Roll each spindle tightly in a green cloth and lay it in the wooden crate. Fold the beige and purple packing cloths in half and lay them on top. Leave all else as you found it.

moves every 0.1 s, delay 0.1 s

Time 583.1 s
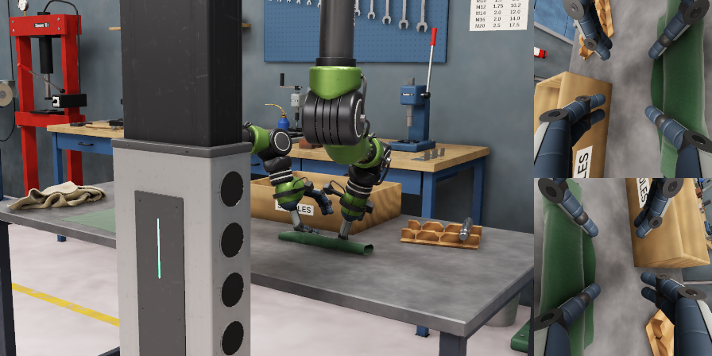C510 R555600661503568573545434560058t500458645i512533647m488533646e531524554 L536600675570568523455567441057t500542644i512467647m488467647e439524625

R488496484487500510500t500507501 L487496484486500510500t500493501
R487499482484500512500t500510501 L486499483484500512500t500490501
R488500483484500512500 L487501484484500512500t500491501
R489501484485500512500t500505500 L488501485485500512500t500494500
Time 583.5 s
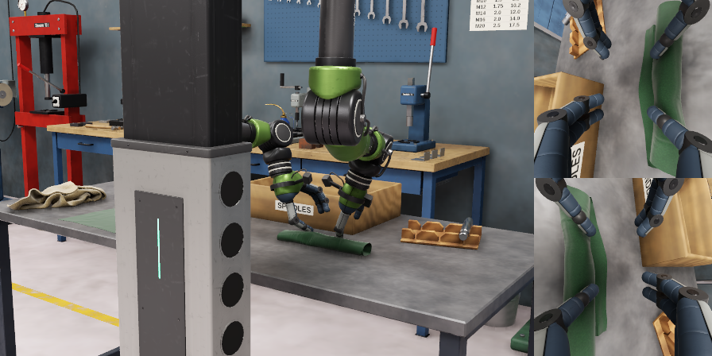C510 R551598657496576565551446567057t500460645i512534647m488534646e531524555 L533598671563576513449554433056t500540645i512466647m488466646e439524625

R490501486487500510500 L489501486487500510500t500498500
R491501488489499508500 L491500489490500508500
R494500492493499505500 L494500492493500505500
hold
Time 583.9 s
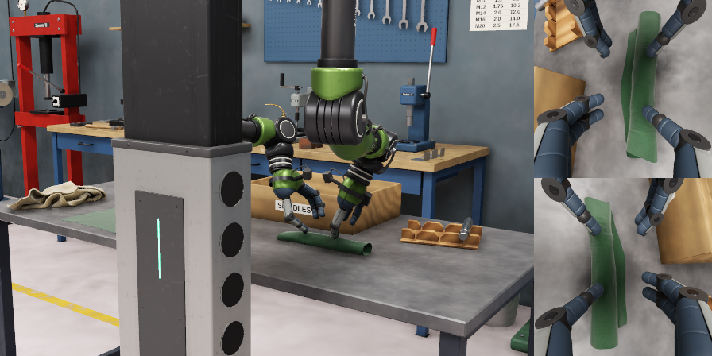C510 R548599652486584552556463574052t500465645i512534647m488534646e532524559 L529599666554584501444537426051t500535645i512466647m488466646e442524627

hold
R499500499 L499500499
hold
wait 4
L499500499
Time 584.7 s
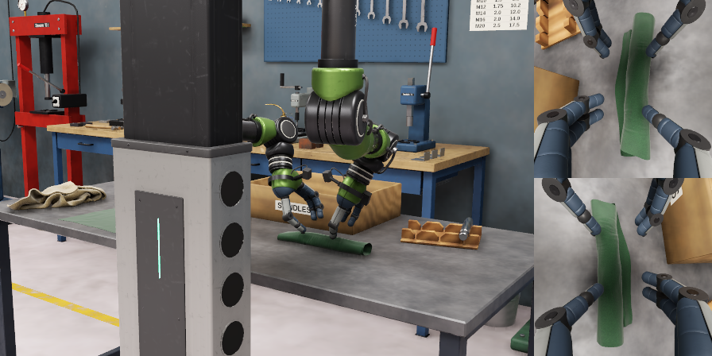C510 R547599651484586549557467576052t500465645i512534647m488534646e533524560 L528599665552586498443533424051t500535645i512466647m488466646e443524628

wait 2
R499500499 L499500498
R498501497499500501500 L498501497499500501500
R496503495497500502500 L496503495497500502500
R496508494495500504500 L496507494495500504500
R496512495493500505500 L496511495493500505500
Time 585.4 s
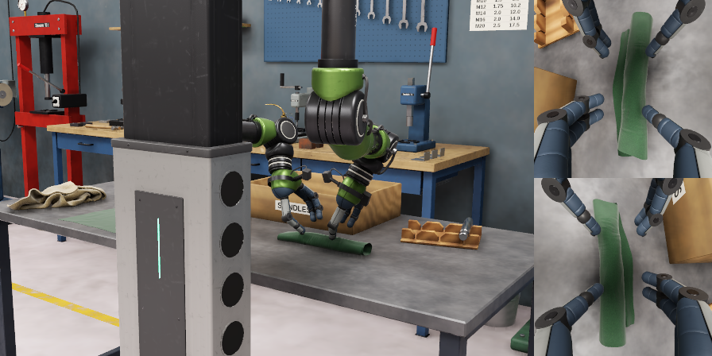C510 R546599650483586548557469576052t500465645i512534647m488534646e533524560 L527600664551586497443531424051t500535645i512466647m488466646e443524628

R498516497493500506500 L498516497492500506500
R499518499493500506500 L499518499493500506500
R500517499494500505500 L499517499494500505500
R500513500496500503500 L499513499496500503500
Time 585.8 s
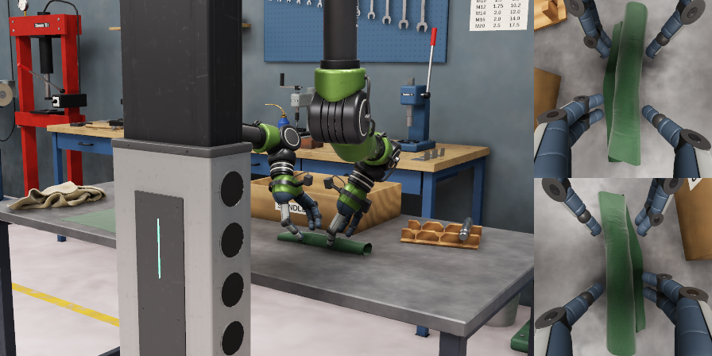C510 R545604649478588541558478578052t500465645i512534647m488534646e535525564 L527604663546588490441522422051t500535645i512466647m488466646e447525631

R499508499 L499508499
hold
R499501499499500500500
hold
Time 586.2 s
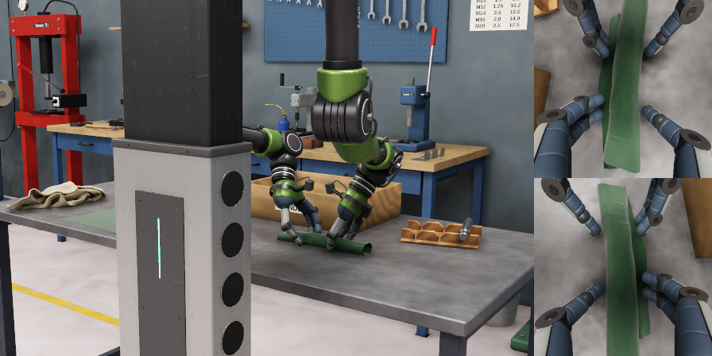C510 R546607649476589538559482579051t500465645i512534647m488534646e536524567 L527607663543589487441517421051t500535645i512466647m488466646e450524633

hold
hold
Rt500508500i500491500m500492500 Lt500492500i500508500m500508500
Rt500503500i500497500m500497500 Lt500497500i500503500m500503500
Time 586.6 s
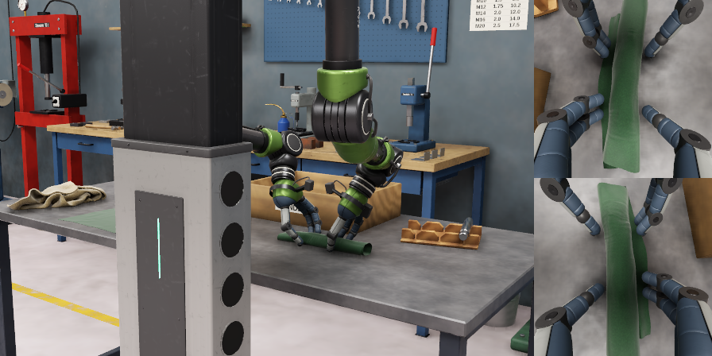C510 R546608649475589537559483579051t500465645i512534647m488534646e536524568 L527607663543589487441517421051t500535645i512466647m488466646e450524633

Rt500513497i500489498m500490498 Lt500487497i500510498m500510498
R499500499t500524492i500481495m500481495 Lt500476492i500519495m500519495
Rt500531487i500475491m500475492 Lt500469487i500525492m500525492
Rt500526489i500478493m500478493 Lt500474489i500522493m500522493
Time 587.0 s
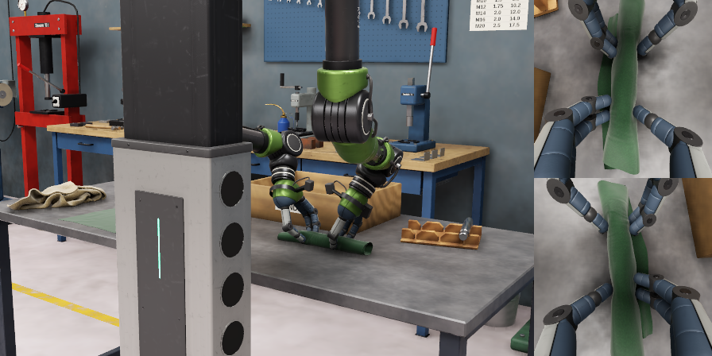C510 R546608649476589538559483579023t500481642i512521645m488522644e536524568 L527608663543589487441517421022t500518642i512479644m488479644e450524633

Rt500520492i500482494m500481494 Lt500480492m500519494
Rt500514496i500487497m500484496 Lt500486495i500515496m500516495
Rt500508499i500491499m500489498 Lt500492498i500511498m500512497
Rt500507499i500492499m500490498 Lt500497501i500506500m500507499
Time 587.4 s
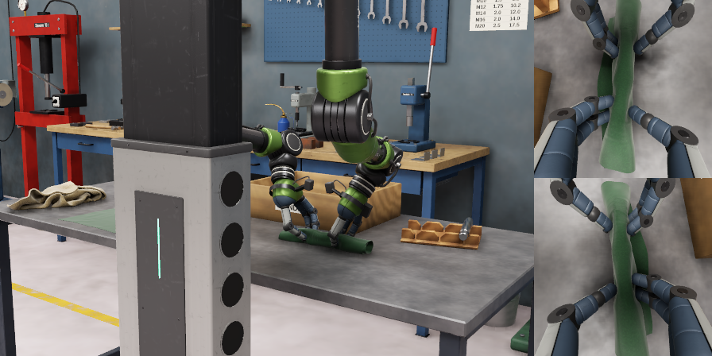C510 R545607649476589538559483579020t500483642i512519645m488522645e536524568 L527607663544589487441518421018t500516641i512480645m488479645e450524633

Rt500505499i500494499m500491498 Lt500499502i500503500m500505500
Rt500502500i500497499m500494499 Lt500502502i500501500m500502500
Rt500496502i500502501m500500501 Li500501500
Rt500495502i500503501m500501501 Lt500501501m500501500
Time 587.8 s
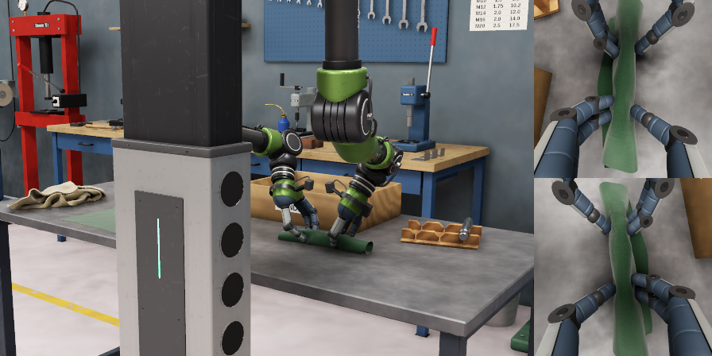C510 R546607649476589538559483579021t500482643i512519645m488521646e536524568 L527607663544589487441518421021t500518644i512480645m488480646e450524633

Ri500502501 Lt500501501i500501501
Li500500501
hold
hold
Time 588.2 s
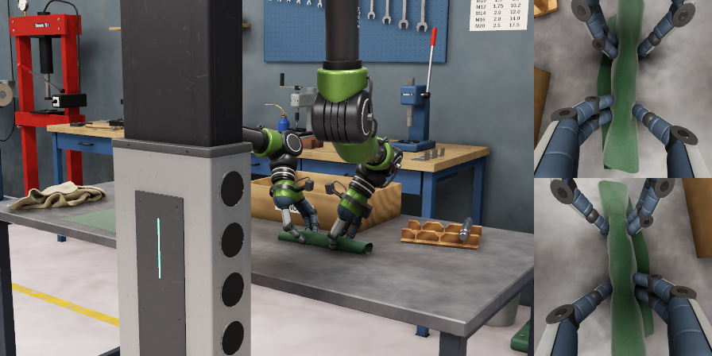C510 R545608649476589538559483579027t500477645i512522646m488522647e536524568 L527608663543589487441517421024t500521645i512480646m488480646e450524633

R498499497 L498500497
R496499494 L496500494m500500501
R492500489 L492500489499500501500
R488500484499500501500 L488500484
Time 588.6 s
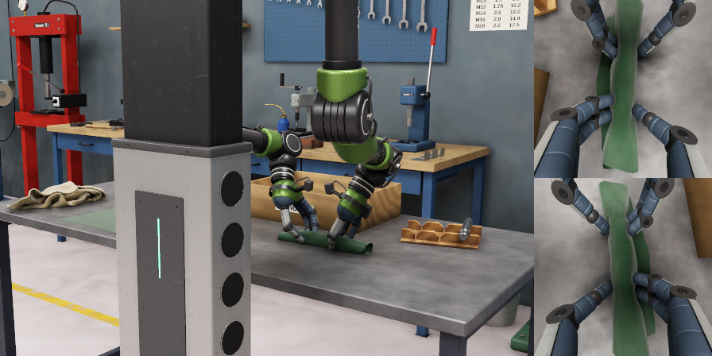C510 R545608648476589538559483579028t500477645i512522646m488522647e536524567 L526608662543589487441517421024t500521645i512479647m488479647e449524633

R484500479 L484500479498500501500i500501500
R482499476498500502500 L481500476498500501500
R480499473498500502500m500499500 L480500473498500502500
R479500472498500502500 L479500472498501502500
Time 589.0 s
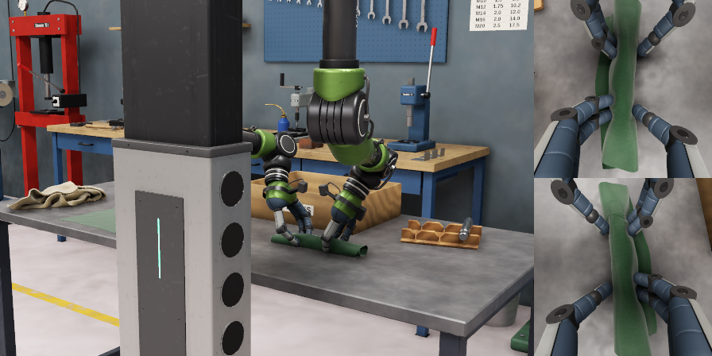C510 R540608642475590536559485579028t500477645i512522646m488523647e534524562 L521608656542589486441515421024t500521645i512479647m488479647e445524629

R478500472498500502500 L479499472498501502500
R478500471498500502500 L478500472497500502500
R478500471497500502500 L478500471
R478500471 L479500471498500501500
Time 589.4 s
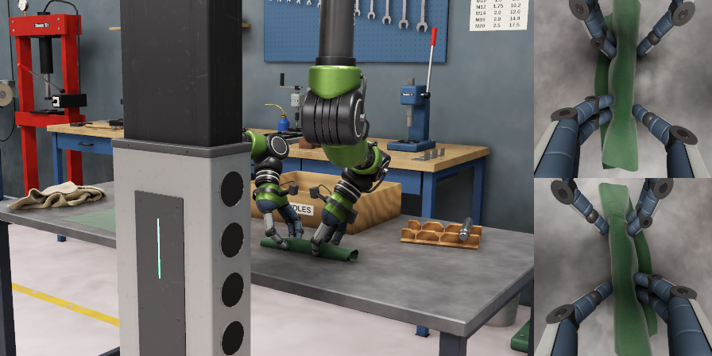C510 R533608633473590534560488579028t500477645i512522646m488523647e531524554 L514608647540590483440512421024t500521645i512479647m488479647e438524624

R479500473498500501500 L479500472498500501500
R480500474498500501500 L480500474498500501500
R482499476498500502500 L482499476498500502500
R484500479 L484500479498500501500
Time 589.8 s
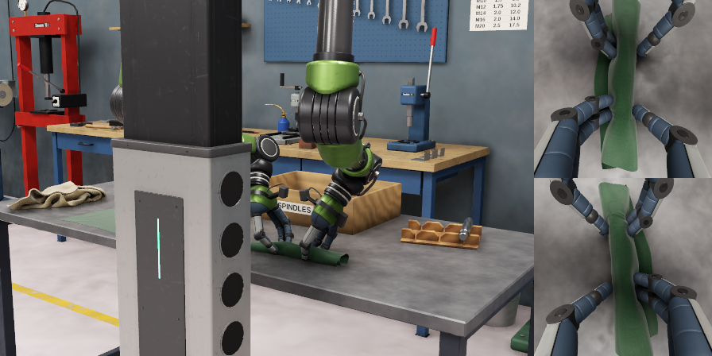C510 R527608624472590532560491580028t500477645i512522646m488523647e529522545 L508608638539590481440509420024t500521645i512479647m488479647e430523620

R488500484 L488500484498500501500
R491500488499500501500 L491500489
L495500493
hold
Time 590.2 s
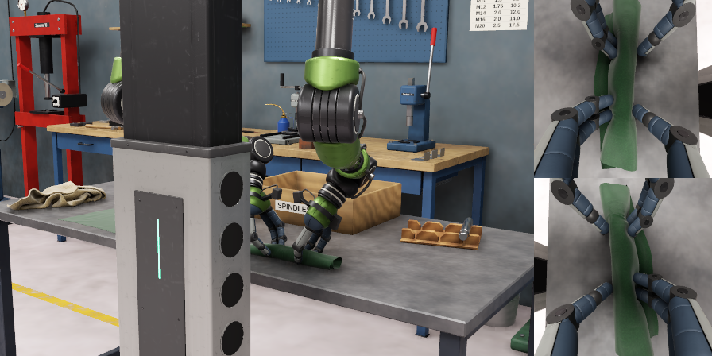C510 R523608619470590531560493580028t500477645i512522646m488522647e528521540 L504608633538590480440507420024t500521645i512479647m488479647e426521618

hold
hold
R500499499503500498500 L499499500503500498500
R501498499506500495500t500499501i500501500m500501500 L499498501506500495500t500502500i500500499m500499499
R500495499510500492500t500496501i500503500m500503500 L499495500510500492500t500505501i500496500m500496500
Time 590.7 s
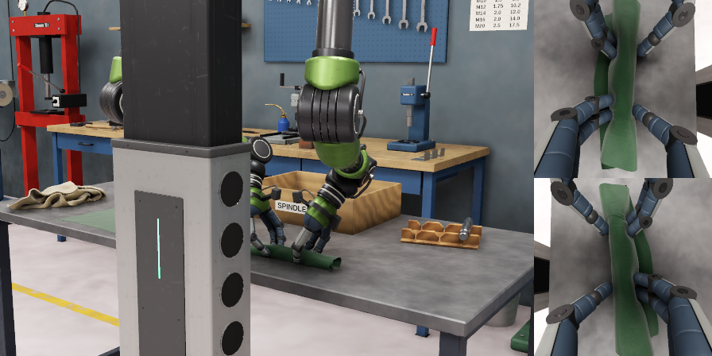C510 R523608618470590531560493580028t500477645i512522646m488522647e528521539 L504608632538590480440508420024t500521645i512479647m488479647e425521618

R499491498513500490500t500495500i500505500m500504500 L499491499513500490500t500507500i500494500m500494500
R498487498515500489500t500496500m500504500 L499487498515500489500
R498486499516500488500 L499485497516500489500
R498489500512500491500 L500489498512500491500
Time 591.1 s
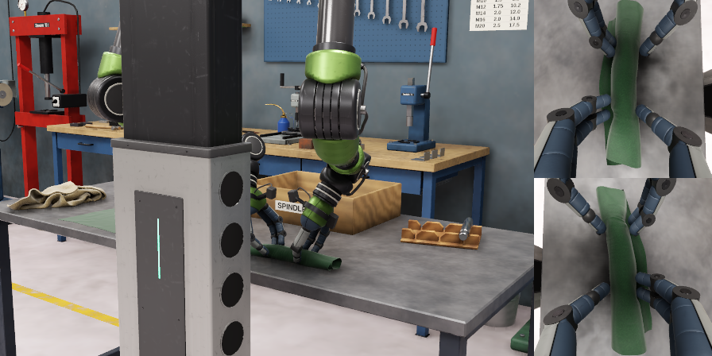C510 R523606618478589540559479578034t500474645i512525647m488525647e527518531 L504606633545589489441521422033t500526646i512475647m488476647e417519616

R499493500 L500493499
hold
hold
hold
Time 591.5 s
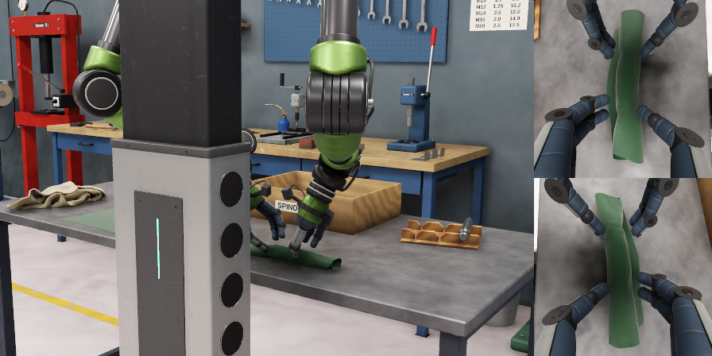C510 R522602618486585551556464575037t500472646i512527647m488527647e529516524 L504602632553585501444536425037t500528645i512473647m488474647e410516616

hold
hold
R500496500506500496500t500504500i500496500m500495500 L500496500505500496500t500496500i500504500m500505500
R501492502511500492500t500505500i500495500m500494500 L501492502511500492500i500505500m500506500
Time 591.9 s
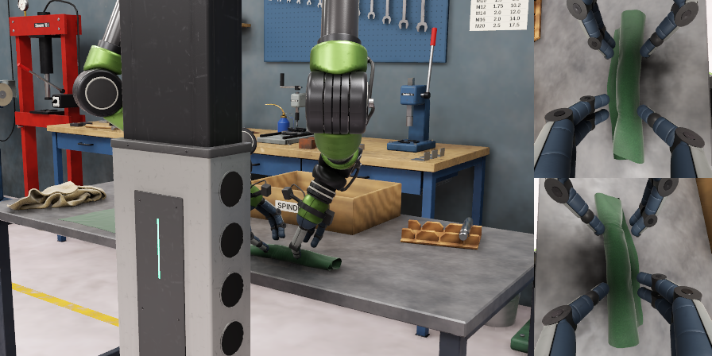C510 R522602618486585551556464575037t500472646i512527647m488527647e529515524 L504602632553585501444536425037t500528645i512473647m488474647e410516616

R502490503515500488500t500505500i500495500 L502490503516500489500t500495500i500505500
R503491504517500487500t500504500i500495500m500495500 L503490504517500487500t500495500i500505500m500504500
R504494505517500488500t500507498i500495499m500494498 L504494505516500487500t500497499i500503499m500503499
R505498506516500489500t500502500i500498500m500498500 L505498507515500488500t500488496i500510497m500511497
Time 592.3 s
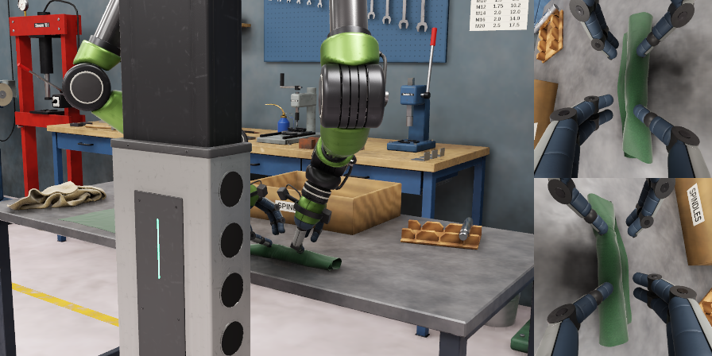C510 R523600620496577564551446567025t500478645i512521647m488521647e534513518 L505599634563577514449554433025t500522645i512479647m488480647e403513619

R506502508512500491500t500507497i500495498m500494498 L507502508512500490500t500497499i500503499m500504499
R505505509509500494500t500498501i500500501m500501501 L507505507509500493500t500491497i500507498m500507498
R504508507505500496500t500498501 L506507505t500505503i500496502m500495502
R503508505i500502501m500503501 L504509504
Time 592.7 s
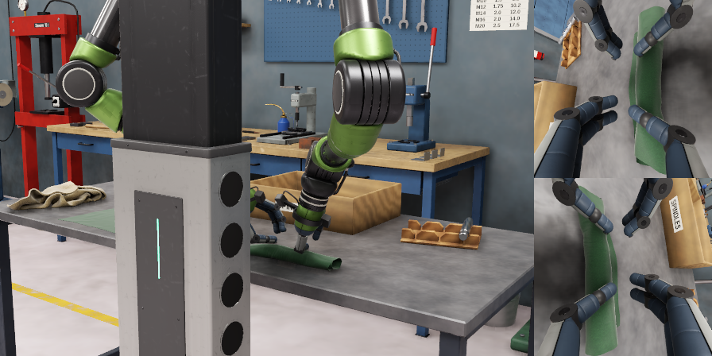C510 R525600622503567574545433559018t500482644i512518646m488517646e540511516 L507600636571567523456567441011t500515643i512485645m488486645e399511625

R503507503 L502507504
R504505504 L503505505m500497500
R506504508t500496501 L505504508t500504501i500499500
R509504511t500495502 L508504512t500505501
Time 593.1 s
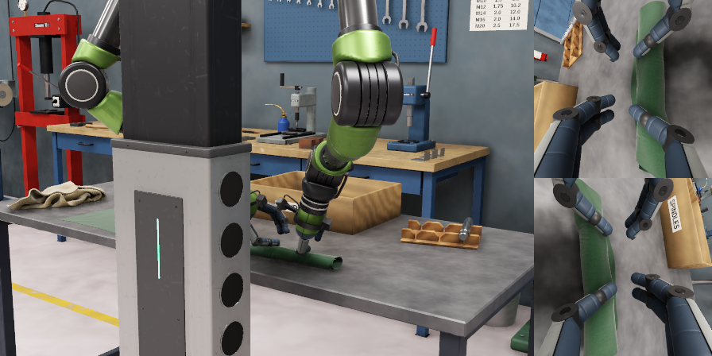C510 R526601624504566575544431558019t500483644i512520647m488519647e540512517 L508601637571566524456568442018t500517645i512481647m488481647e400512624

R511504514t500494502 L511504514t500506501
R512505515t500492502 L512504515t500508502
R512505515 L511504516t500509502
R512505515t500491502 L512505516t500510502
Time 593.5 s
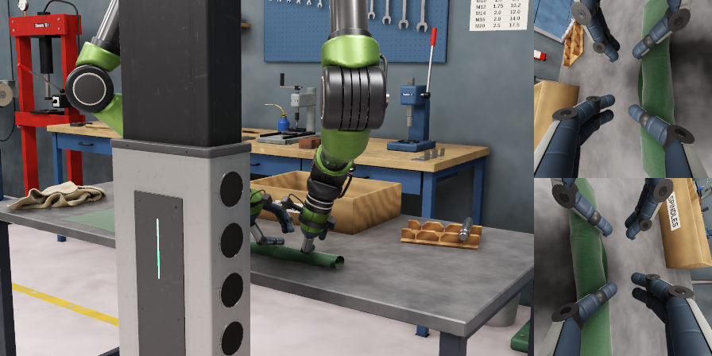C510 R529602628504566575544432558019t500483644i512520647m488519647e535513520 L511602642571566524456568441018t500516644i512481647m488480646e404514620

R512505514t500490502 L511505516
R512505513 L511504515t500509502
R510505511t500490503 L509504513t500509502
R508505509 L507504509t500508502
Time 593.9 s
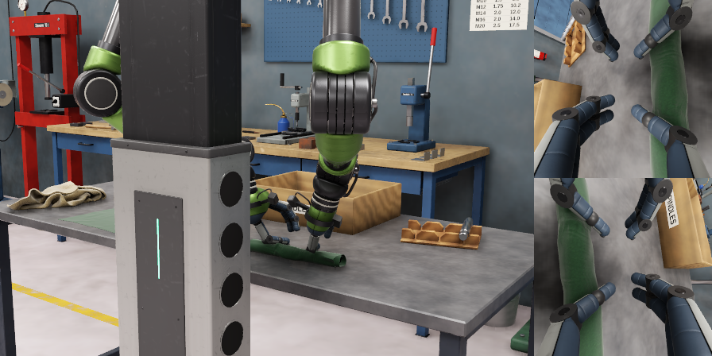C510 R533602633504567575544432559022t500481645i512520647m488519647e531516524 L515602647571567523456568441023t500521645i512481647m488480646e410516617

Rt500491502 L505504506
L502503502t500505501
Lt500503501
Rt500495501
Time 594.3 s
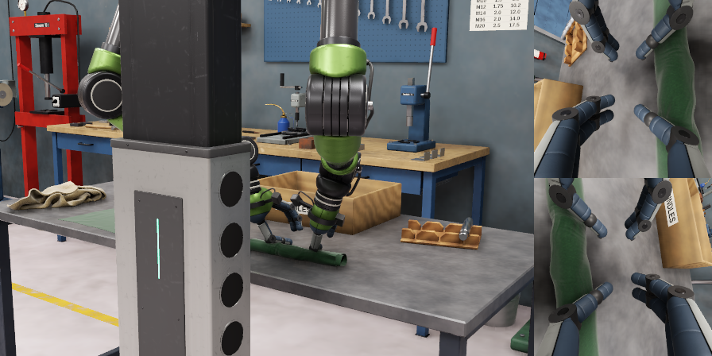C510 R534602635504567574544433559025t500477646i512520647m488519647e530517527 L516603649571567523456568441026t500524646i512481647m488480646e413517617

Rt500495500 Lt500502501
Rt500496500 Lt500501500
hold
R501502498502498499500t500496501 L500500500501499499500t500500499
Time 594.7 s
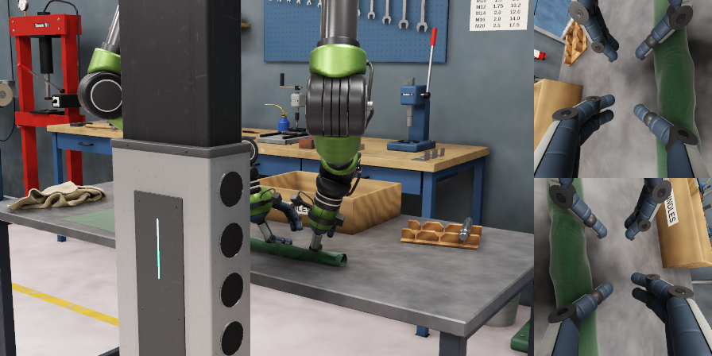C510 R534602635504567574544433559024t500478646i512520647m488519647e530517527 L516603649571567523456568441025t500523646i512481647m488480646e413517617

R501497498503496499500t500496501 L500494499502496498500
R500490497503495499500 L499488498502495498500t500500501
R499483497t500498500 L498482496t500500501
R495482494t500501500 L494481493t500498500
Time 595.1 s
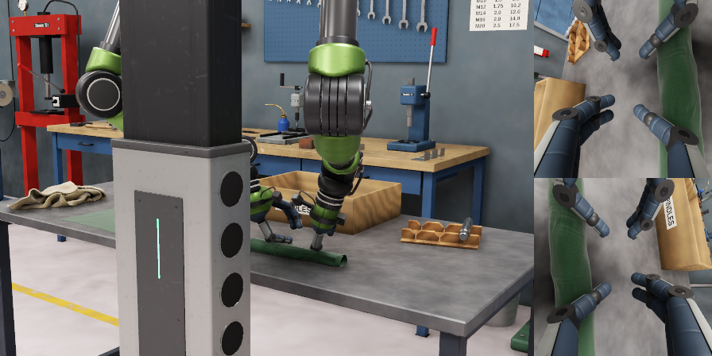C510 R535601635501566575542431560027t500475647i512520647m488519647e529516526 L516601648570566527458569441025t500523646i512481647m488480646e411517617

R491486489t500504499 L490486488
R488494485t500504499 L486494484t500498499
R487500484 L486501483
R489507487 L488507486
